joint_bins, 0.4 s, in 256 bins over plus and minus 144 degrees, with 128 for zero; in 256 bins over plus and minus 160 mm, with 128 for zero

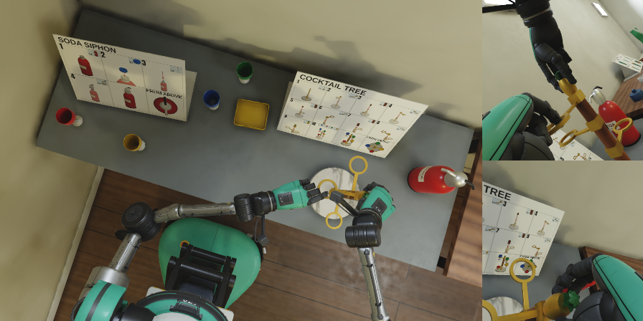R joints 134 66 -118 100 74 -79 63, 535 -380 360, 1 0 -100, 85 -53 1, 18, tips 6 32 123, 26 65 125, 4 65 125, -10 42 57, -22 41 51. L joints 56 4 -60 89 34 -30 15, 500 -259 292, 35 -61 -71, -36 61 -71, 40, tips 15 -9 124, 15 -84 126, 7 -44 74, -10 -40 66, -21 -39 59. Torso joints 321. Base. Camera 469 -32 1414, 6 1 -100, 29 -96 1

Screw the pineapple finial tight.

128 127 127 128 128 127 130 7 130 129 127 128 128 128 128 128 128 128 129 127 128 128 128 128 128 128 128 128 128 128 104 128 128 128 128 128 128 128 128 128 128 128 128 128 128 128 128 128 128 128
